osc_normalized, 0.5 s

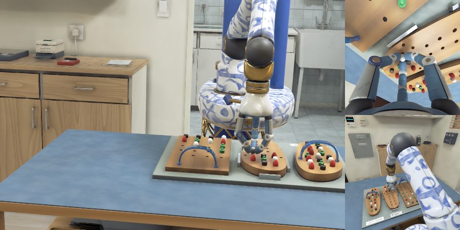R 586 60 861, 0 0 -100, -44 90 0, 10, tips 0 -13 146, 12 7 146, -10 6 146. Base. Camera 1938 19 1269, -96 -13 -24, -14 99 3

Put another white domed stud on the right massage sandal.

[0.001, 0.001, -0.061, 0.000, 0.000, 0.000, 1.00, 0.000, 0.000, 0.000, 0.000, 0.000, 0.000, 0.000, 0.000, 0.000, 0.000, 0.000, 0.000]
